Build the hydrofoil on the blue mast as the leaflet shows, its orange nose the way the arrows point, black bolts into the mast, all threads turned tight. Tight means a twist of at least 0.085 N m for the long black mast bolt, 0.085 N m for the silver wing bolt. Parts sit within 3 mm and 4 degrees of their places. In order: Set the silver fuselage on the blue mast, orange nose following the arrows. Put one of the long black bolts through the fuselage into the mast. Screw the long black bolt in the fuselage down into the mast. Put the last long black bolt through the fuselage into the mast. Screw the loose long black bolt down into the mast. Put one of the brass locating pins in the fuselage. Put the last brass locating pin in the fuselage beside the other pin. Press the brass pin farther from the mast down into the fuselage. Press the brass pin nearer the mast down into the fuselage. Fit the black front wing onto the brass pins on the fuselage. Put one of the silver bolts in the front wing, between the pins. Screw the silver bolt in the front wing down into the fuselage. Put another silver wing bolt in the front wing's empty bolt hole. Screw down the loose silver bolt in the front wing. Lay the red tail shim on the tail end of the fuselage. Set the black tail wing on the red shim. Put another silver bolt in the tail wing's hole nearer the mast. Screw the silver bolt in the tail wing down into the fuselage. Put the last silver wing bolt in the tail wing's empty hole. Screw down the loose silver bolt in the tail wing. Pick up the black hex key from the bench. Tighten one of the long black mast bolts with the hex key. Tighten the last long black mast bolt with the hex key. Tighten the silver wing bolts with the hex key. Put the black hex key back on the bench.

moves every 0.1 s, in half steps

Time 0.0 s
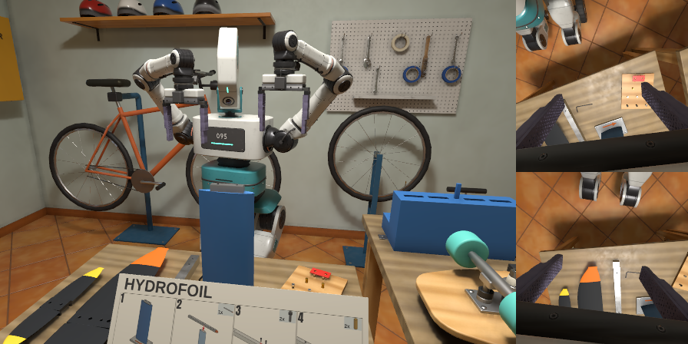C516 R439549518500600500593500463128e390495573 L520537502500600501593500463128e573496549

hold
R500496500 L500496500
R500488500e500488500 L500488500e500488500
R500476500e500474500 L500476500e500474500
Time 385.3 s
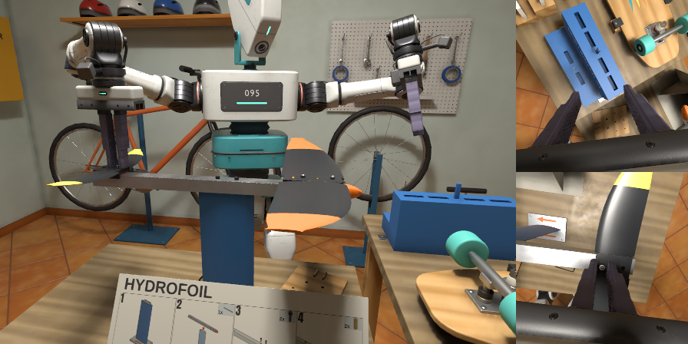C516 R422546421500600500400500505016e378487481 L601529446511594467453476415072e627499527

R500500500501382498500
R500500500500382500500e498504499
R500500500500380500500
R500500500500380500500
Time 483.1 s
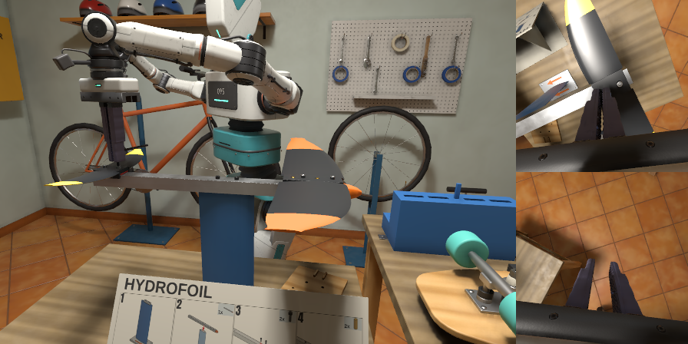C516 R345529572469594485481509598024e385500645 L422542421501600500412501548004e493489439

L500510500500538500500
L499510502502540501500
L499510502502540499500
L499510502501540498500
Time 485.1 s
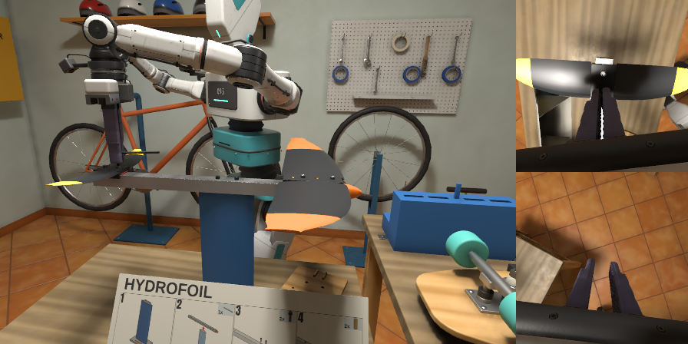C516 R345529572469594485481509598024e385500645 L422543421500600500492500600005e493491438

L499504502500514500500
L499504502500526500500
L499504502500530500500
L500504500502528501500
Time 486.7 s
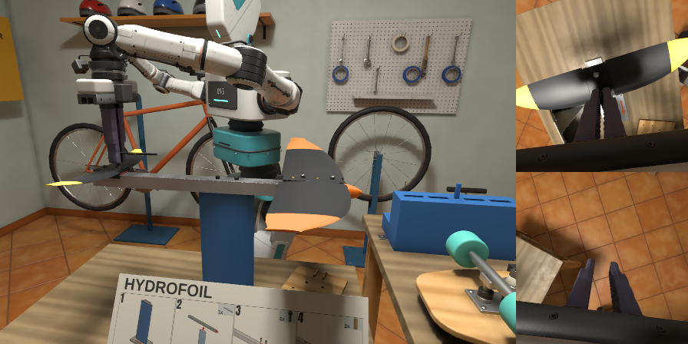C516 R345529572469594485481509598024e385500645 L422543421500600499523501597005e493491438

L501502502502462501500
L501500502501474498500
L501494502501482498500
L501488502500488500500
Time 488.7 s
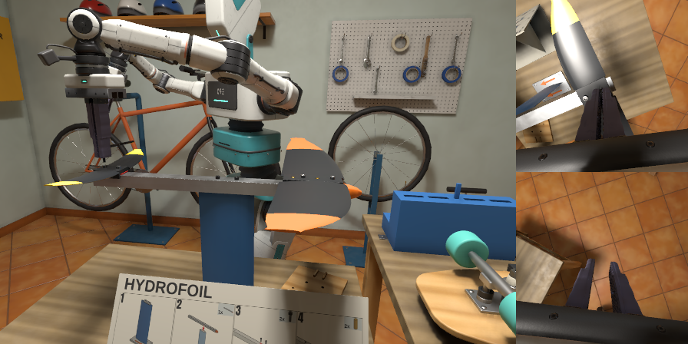C516 R345529572469594485481509598024e385500645 L413541422500600499408500539004e484488444

L498506499500490500500
hold
hold
hold
L500504500502500501500
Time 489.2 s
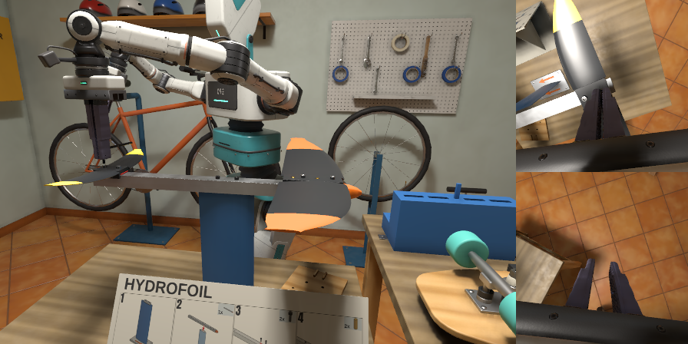C516 R345529572469594485481509598024e385500645 L413541422500600499407500537004e484488444

L500510500
L501510498
L499506498
L501506498
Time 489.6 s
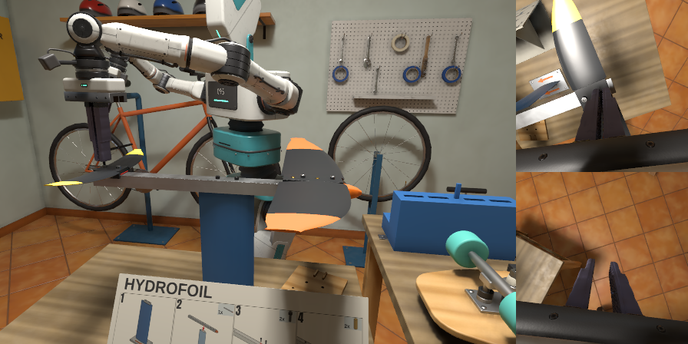C516 R345529572469594485481509598024e385500645 L413542422500600500407500537004e484489443

L502506499
L504506501
hold
L503506505
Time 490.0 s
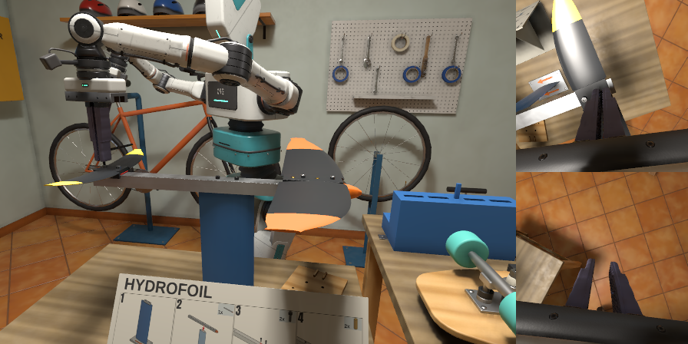C516 R345529572469594485481509598024e385500645 L413542422499600500407499537004e485489443

L501506504
L498506506
L496506505
L497506503
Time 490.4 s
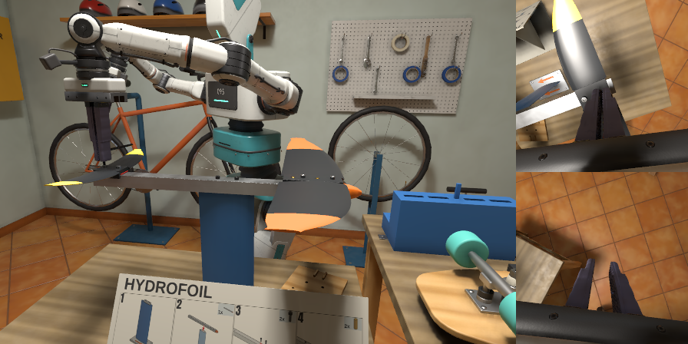C516 R345529572469594485481509598024e385500645 L413542422500600499407500537004e484489443

L496506501502502499500
L498508501502516501500
L499508502500532500500
L499508502500540500500
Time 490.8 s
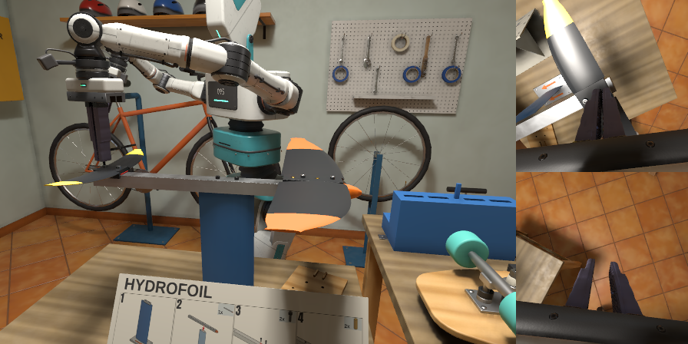C516 R345529572469594485481509598024e385500645 L413542422500600500414500550004e484489443

L499508502501540498500
L499508502502540501500
L500508500502540501500
L500508500501540498500
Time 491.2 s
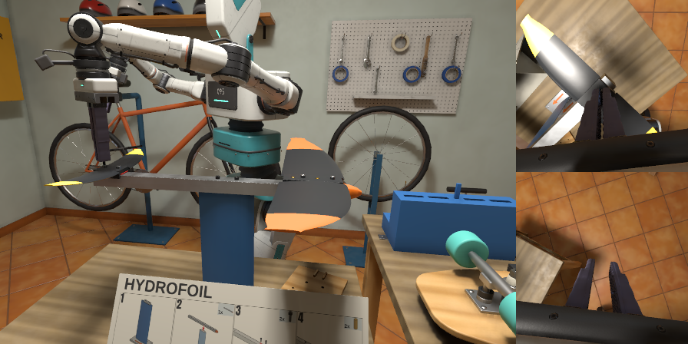C516 R345529572469594485481509598024e385500645 L413543422499600500432499573004e484490443

L500508500501540498500
L500504500500540500500
L500504500500536500500
L500504500500524500500
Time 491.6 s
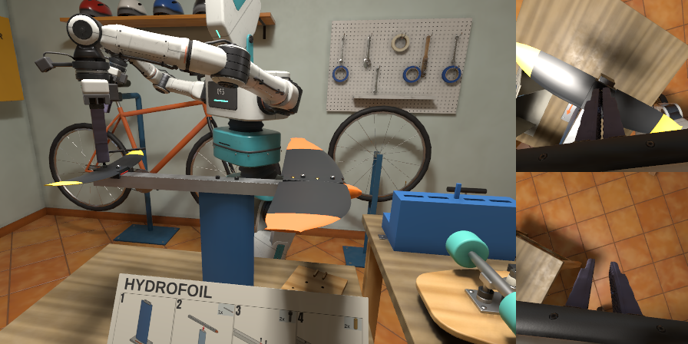C516 R345529572469594485481509598024e385500645 L413543422500600500453500588004e484490443

hold
hold
L500504500500514500500
L500504500500526500500
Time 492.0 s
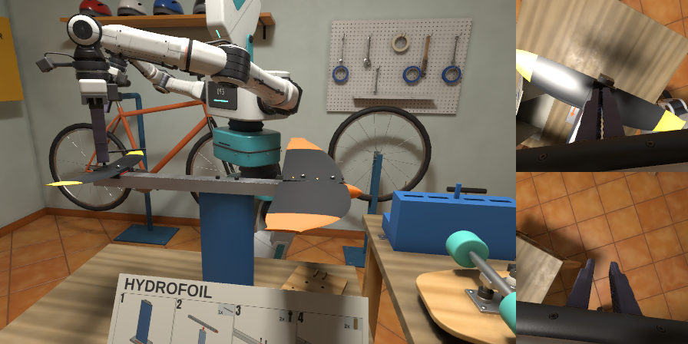C516 R345529572469594485481509598024e385500645 L413543422500600500460500592005e484490443

L500504500500530500500
L500504500500528500500
L500504500500518500500
hold
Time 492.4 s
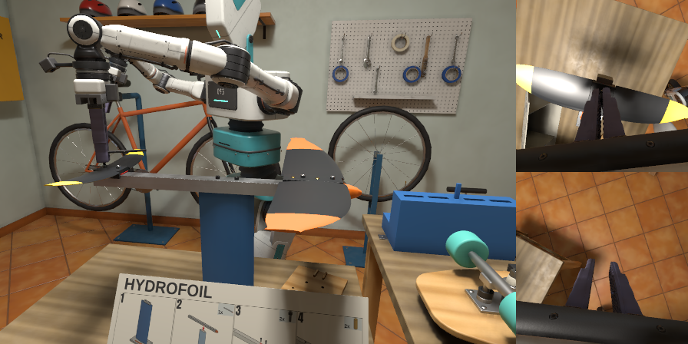C516 R345529572469594485481509598024e385500645 L413543422500600500474500597005e484491443

hold
L500504500500514500500
L500504500500526500500
L500504500502530501500
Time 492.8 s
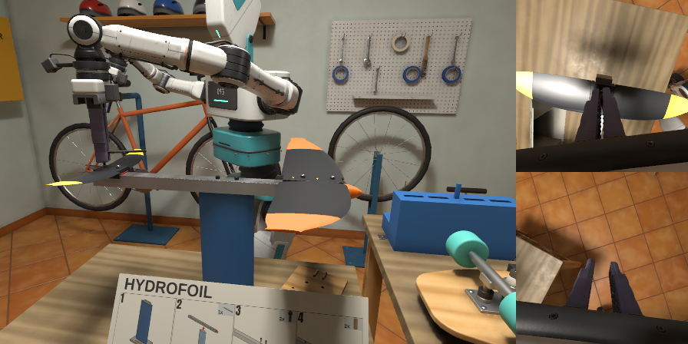C516 R345529572469594485481509598024e385500645 L413543422500600500485500599005e484491443

L500504500502528501500
L500504500500520500500
hold
hold
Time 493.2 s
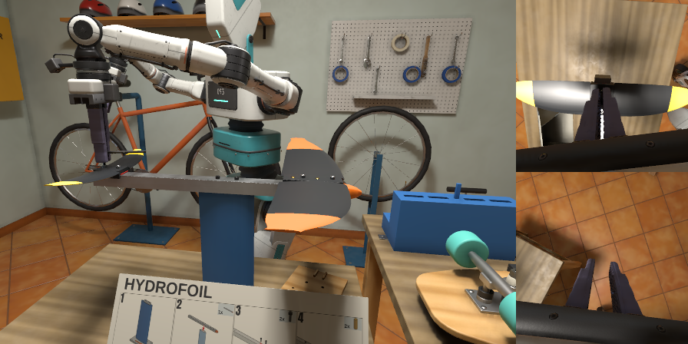C516 R345529572469594485481509598024e385500645 L413543422500600499495500600005e484491443

L500502500502484501500
L500498500502468501500
L500494500502472501500
L499488502500484500500
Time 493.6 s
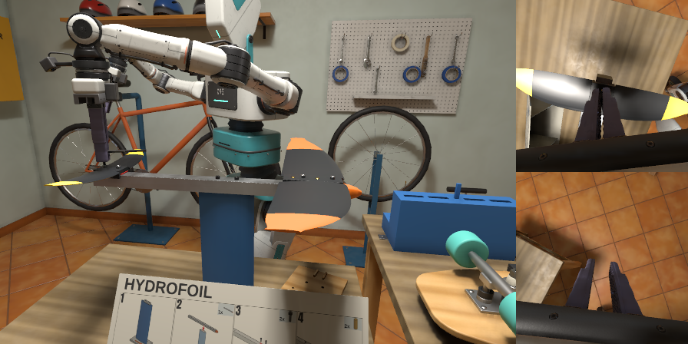C516 R345529572469594485481509598024e385500645 L413542422500600501477499597005e484491443

L499482502
L500482500498502499500
hold
L500496500
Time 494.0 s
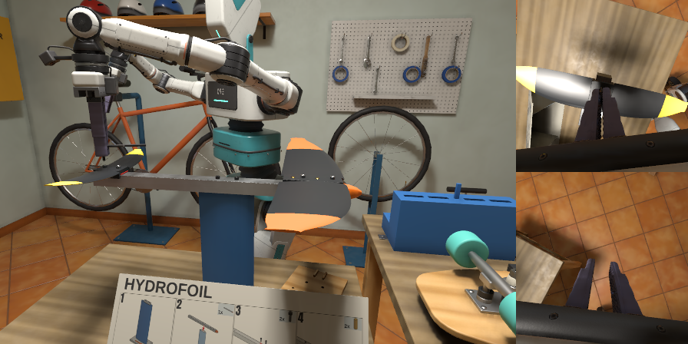C516 R345529572469594485481509598024e385500645 L413540422500600500477500597004e484489444

hold
hold
L504486499500498500500
L513474497500492500500
L545476496499470504500e557482474
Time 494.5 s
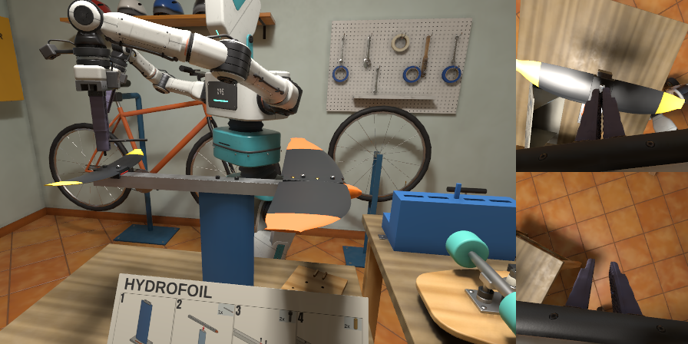C516 R345529572469594485481509598024e385500645 L415536422500600499472500596004e484488444

L581490493498444506500
L609496489501426504500
L616496487505420504500
L600496491506430500500
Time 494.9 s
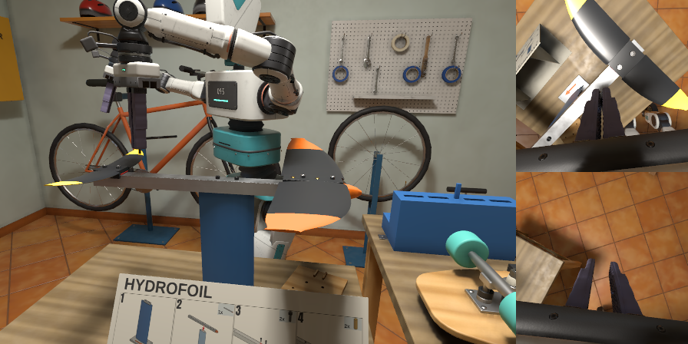C516 R345529572469594485481509598024e385500645 L438535419496600498427498568004e509487435

L581496493505446495500
L554494494504464493500
L528494495502480494500
L513498499501492496500
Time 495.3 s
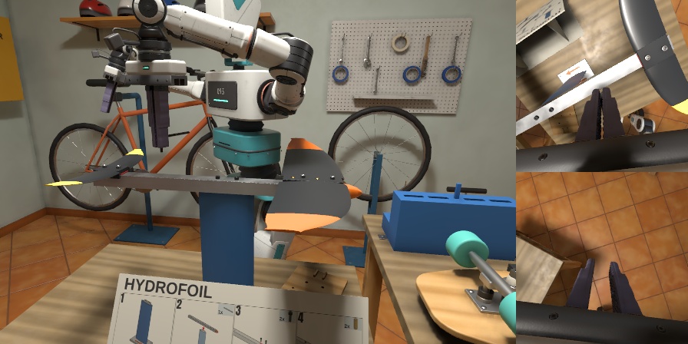C516 R345529572469594485481509598024e385500645 L448534419500600500413500549004e518488433

hold
L500500500
hold
B500500501
B501500508
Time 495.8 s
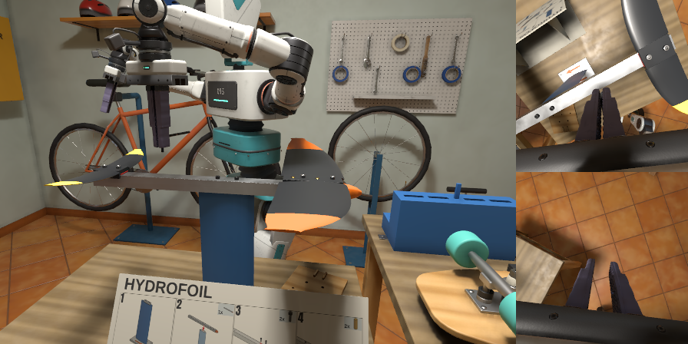C516 R345529571469594485481509598024e385500645 L448534419500600500413500549004e518488433

B501500521
R501500498 L502500499 B502500535
R501500496 B503500548
L502500499 B504500559
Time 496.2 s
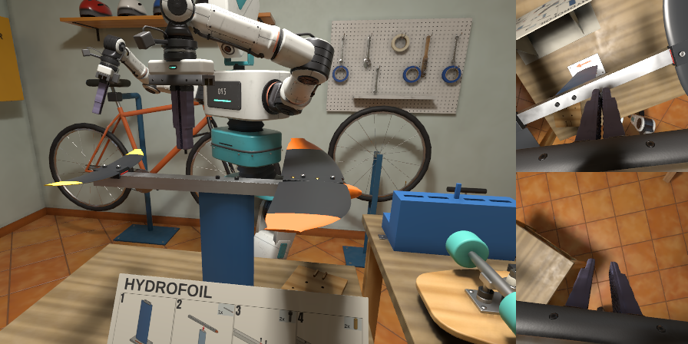C516 R344529552471594482469509595024e377500633 L465533413500600500408500538004e530488435

B504500567
R501500498 L502500499 B504500571
B504501573
B504501571
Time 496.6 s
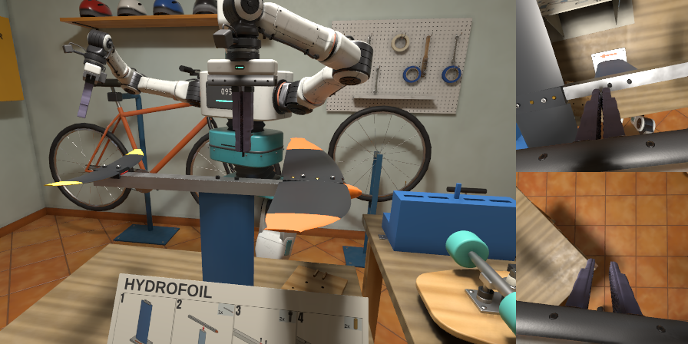C516 R349529518476594476450509586024e363500605 L497534409500600500402500518004e555488444

B504500565
B504500556
L498500501 B503500546
R499500502 B502500533
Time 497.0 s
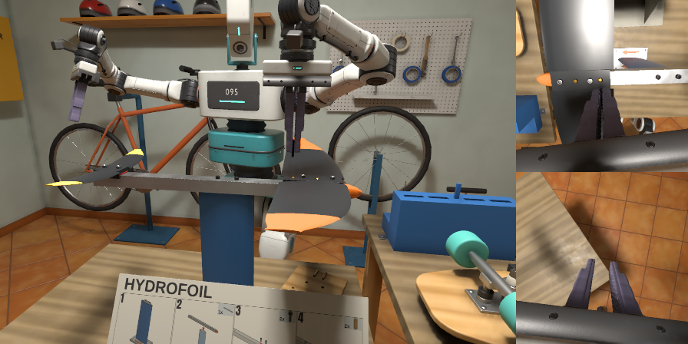C516 R356529494480594473437509577024e357500580 L521534410500600500400500502004e574488456

L498500499 B501500518
R497500503
R497500503 L496498501
L498500501
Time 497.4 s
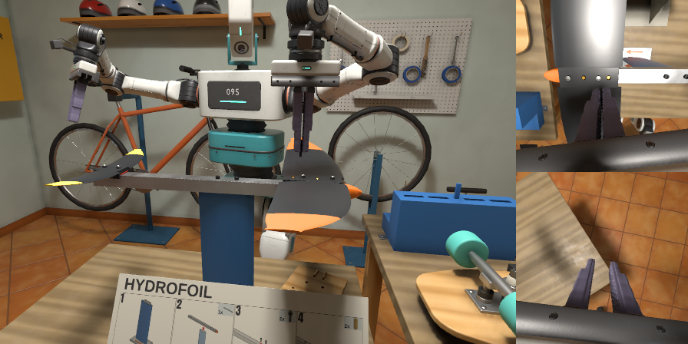C516 R357529492480594472435509576024e356500576 L523534410500600500400500500004e577488458

hold
hold
hold
hold
L499510496497496503500
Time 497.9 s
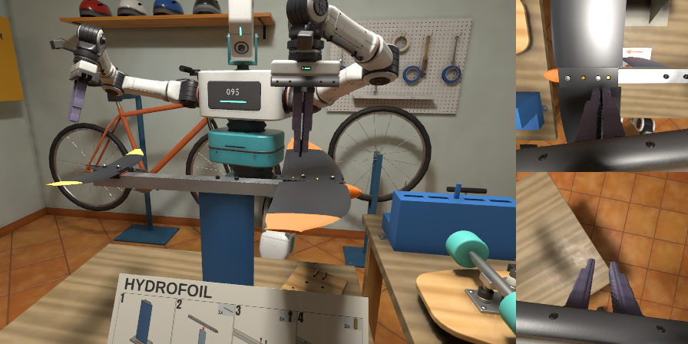C516 R357529492480594472435509576024e356500576 L523534410500600500400500500004e577488458

L500520492495494505500
L505516491498494501500
L510508494503494497500
hold
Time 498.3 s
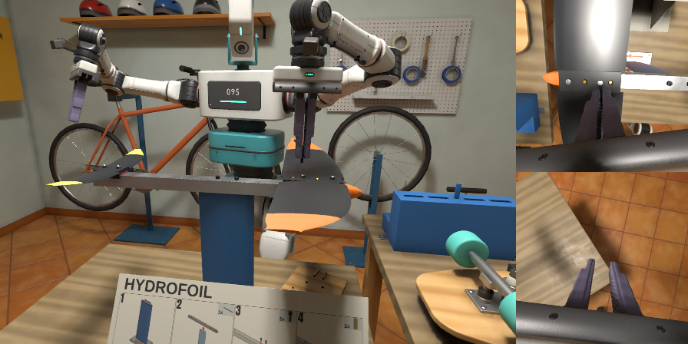C516 R357529492480594472435509576024e356500576 L524537409499600499400499495004e578489458

hold
hold
L501510490500498500500
L499520481502494501500
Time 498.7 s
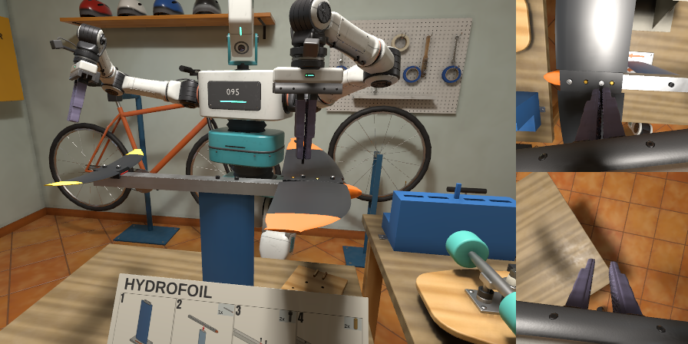C516 R357529492480594472435509576024e356500576 L524538408500600500400500494004e577490457

L500522485
L500516494
L501508498498500499500
hold
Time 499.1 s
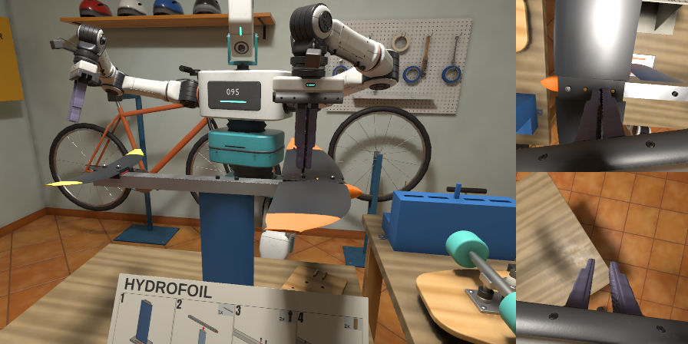C516 R357529492480594472435509576024e356500576 L524541406500600500400500492004e577491457

L500500500
hold
L500500500
L500506500
L500510500
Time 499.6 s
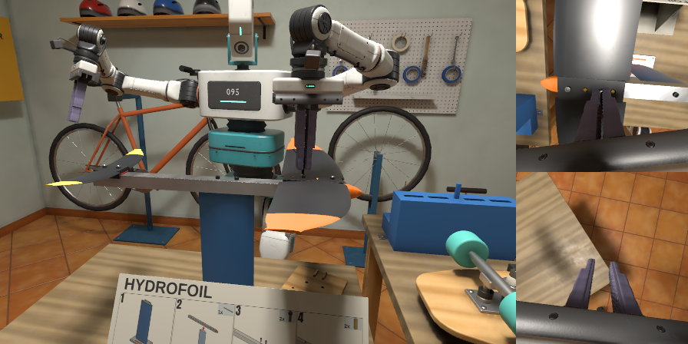C516 R357529492480594472435509576024e356500576 L524542406500600500400500492004e577491457

L499510498
L499508498
L501508498
L502508499
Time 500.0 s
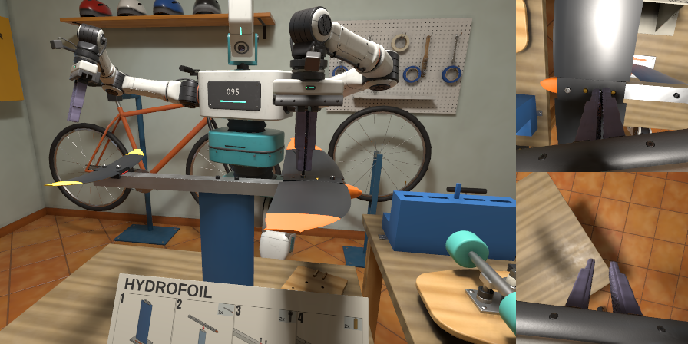C516 R357529492480594472435509576024e356500576 L524542406500600500400500492004e577491457

L502508501
L503508503
hold
L501508504
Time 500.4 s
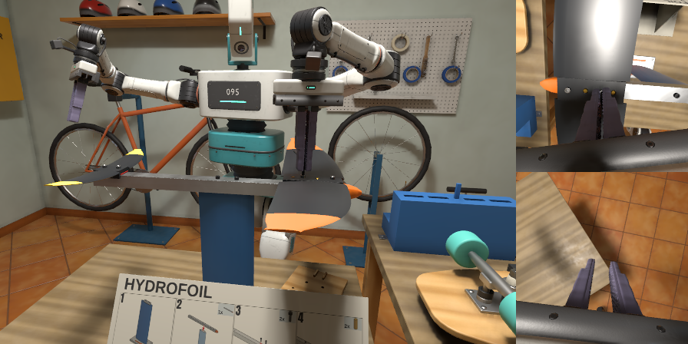C516 R357529492480594472435509576024e356500576 L524542406499600499400499492004e578492457

L498508506
L496508505
L495508503
L496508501504502499500
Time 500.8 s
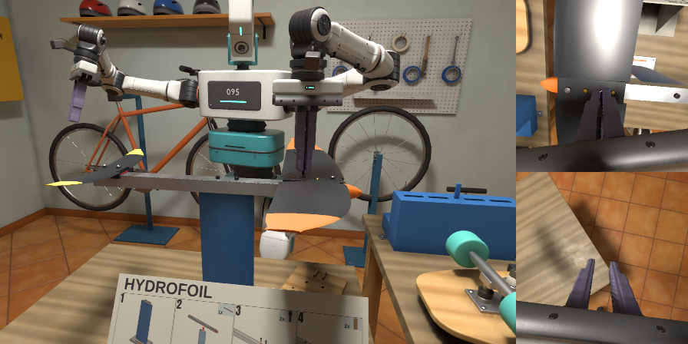C516 R358529492480594472435509576024e356500576 L524542406500600499400500492004e577491457

L498508501504516501500
L499510502502532501500
L499510502500540500500
L499510502502540501500
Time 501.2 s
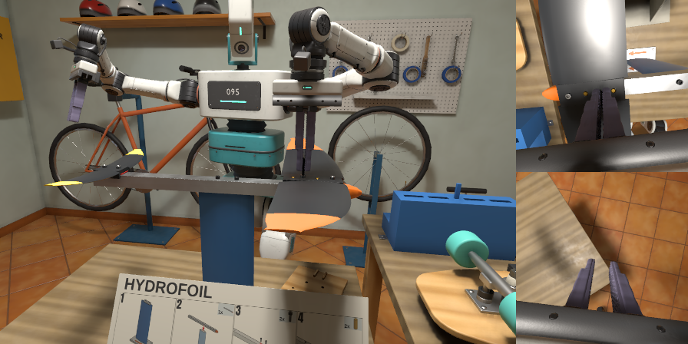C516 R357529492480594472435509576024e356500576 L524542406500600499401501515004e577492456

L499510502502540501500
L499508502502540501500
L499504502502540501500
L499504502502540501500
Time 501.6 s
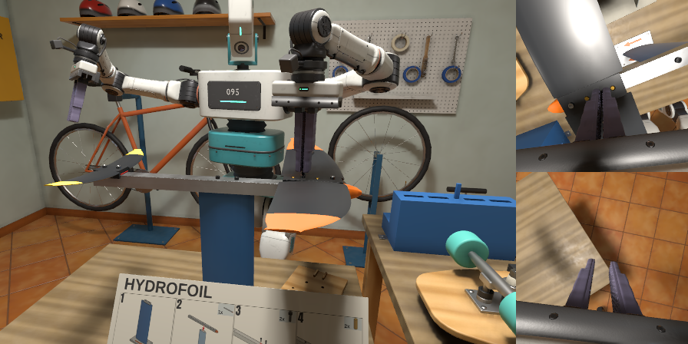C516 R357529492480594472435509576024e356500576 L524543406500600500409500542004e577493456

L499504502500540500500
L499504502500538500500
L500504500500524500500
L500504500502510501500
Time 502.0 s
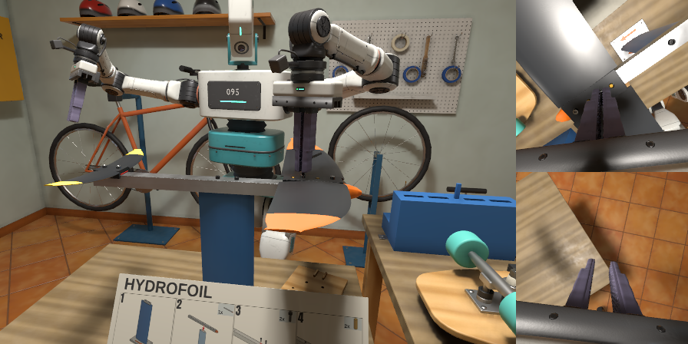C516 R357529492480594472435509576024e356500576 L524543406500600500420500560005e577493456

hold
hold
L500504500500516500500
L500504500500528500500
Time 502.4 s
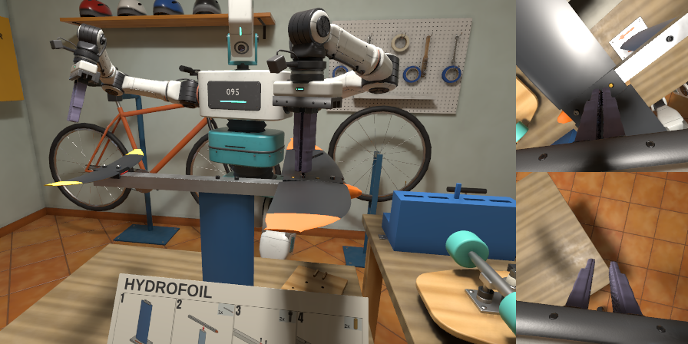C516 R357529492480594472435509576024e356500576 L524543406501600500424500565005e577493456

L500504500500532500500e503496503
L500504500499534502500
L500504500501534502500
L500504500502532501500
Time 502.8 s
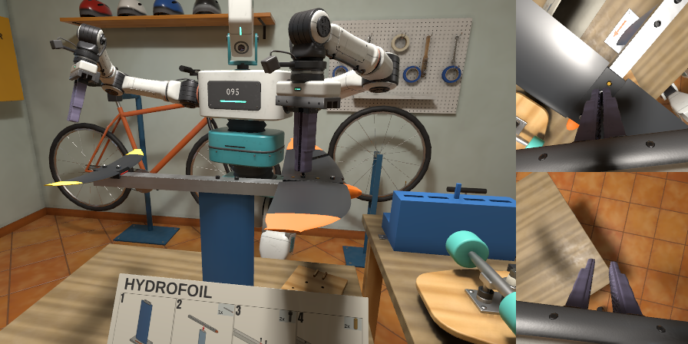C516 R357529492480594472435509576024e356500576 L524543406500600500440500580006e577493456

L500504500500522500500
hold
hold
L500502500501478502500
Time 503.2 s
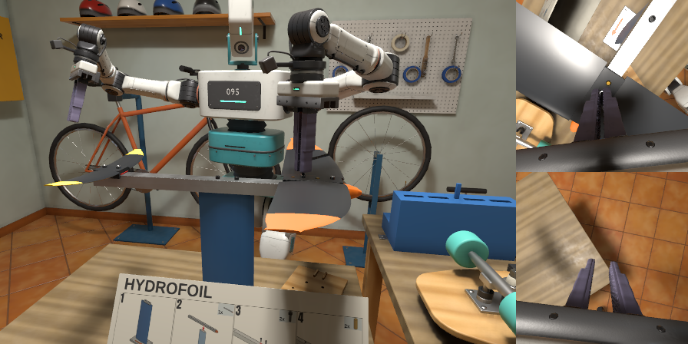C516 R357529492480594472435509576024e356500576 L524543406500600500443500582006e577493456

L500500500501458502500
L499494502502464501500
L499488502500482500500
L499482502
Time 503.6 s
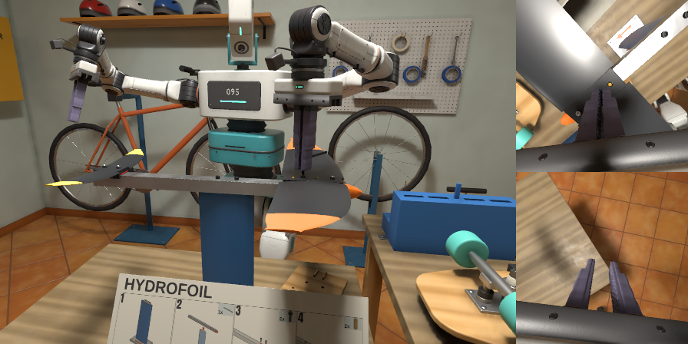C516 R357529492480594472435509576024e356500576 L524542406500600500427500568005e577492456

L500482500500502500500
L500490500
hold
L500500500
hold
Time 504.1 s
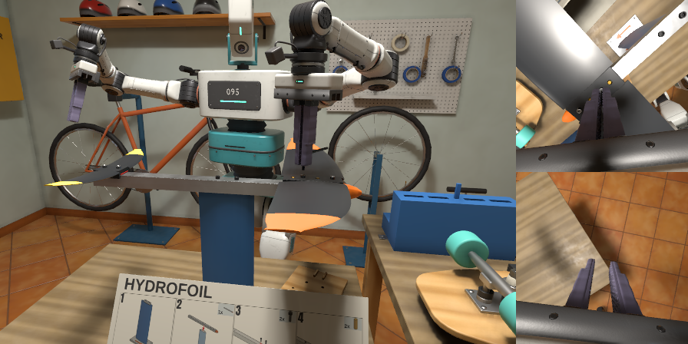C516 R357529492480594472435509576024e356500576 L524540406500600500428500569004e576491456

L502500501500496500500
L513500497500474500500
L528498495500448500500
L541498493500426500500
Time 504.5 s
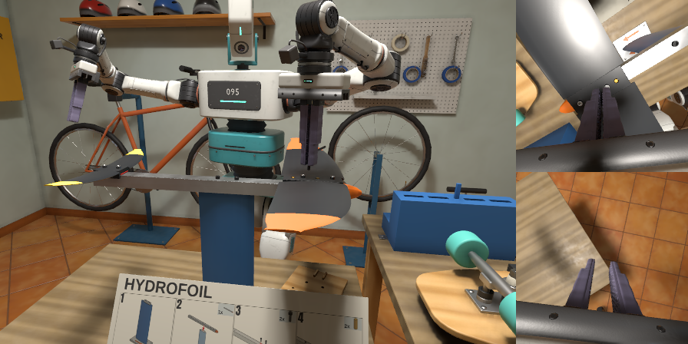C516 R357529492480594472435509576024e356500576 L528539405500600500412500547004e578492457

L550500493500412500500
L550504493500410500500e527498516
L544506492499418498500
L528508495499446498500
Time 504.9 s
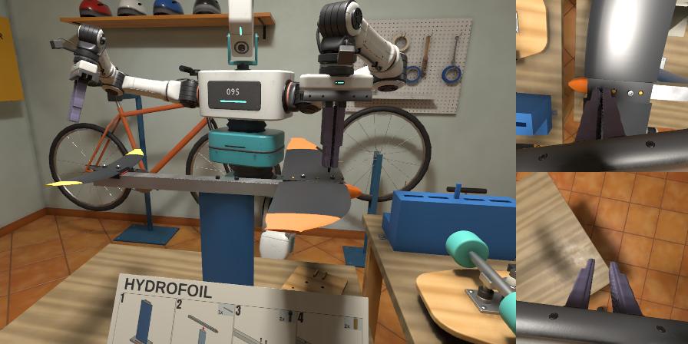C516 R357529492480594472435509576024e356500576 L538540404500600500401500487004e583492460

L513508497500474500500
L506506500500490500500
hold
hold
L498500499500500500500
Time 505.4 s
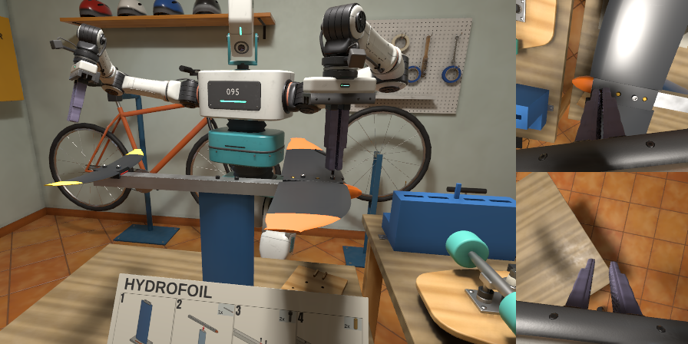C516 R357529492480594472435509576024e356500576 L539541404501600500402500480004e584493460

hold
L498506499
L500510500
L501510498
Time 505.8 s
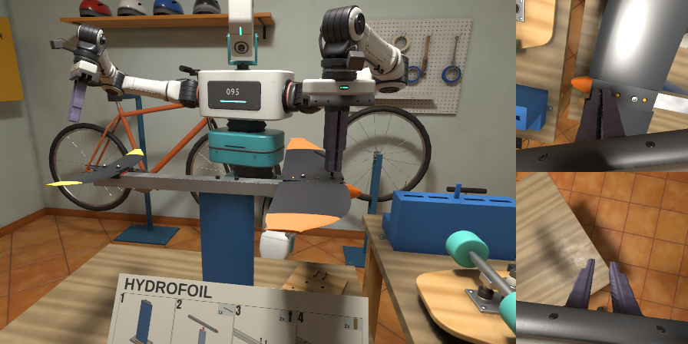C516 R357529492480594472435509576024e356500576 L538542403500600500402500480004e584493460

L499508496502500501500
L501508496
L503508497
L504508499
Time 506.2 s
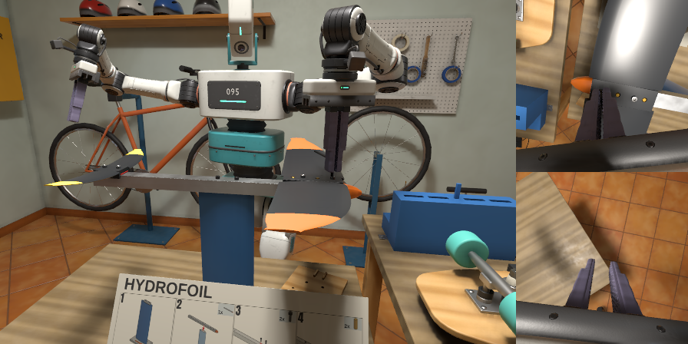C516 R357529492480594472435509576024e356500576 L538542403500600501402500480004e584493460

L504508501
L503508503
L501508504500500500500
L499508504
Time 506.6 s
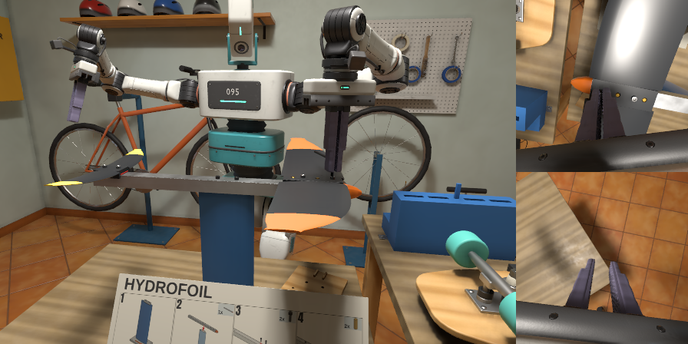C516 R357529492480594472435509576024e356500576 L538542403499600499402499479004e585493461

L497508503
L496508501
L496508499502502499500
L498510499502516501500
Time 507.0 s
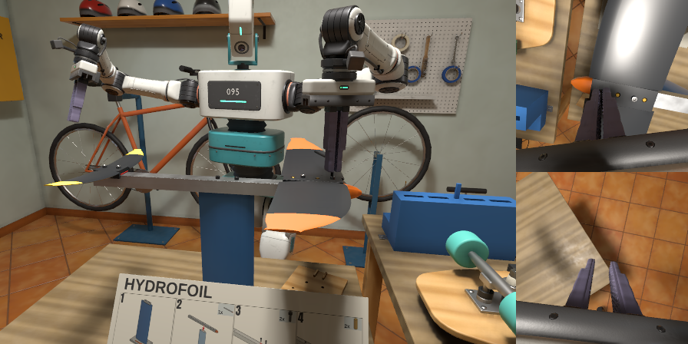C516 R357529492480594472435509576024e356500576 L538542403501600500402500481004e584493460

L500512500502532501500
L502512501502538501500
L502512501502540501500
L502512501500540500500
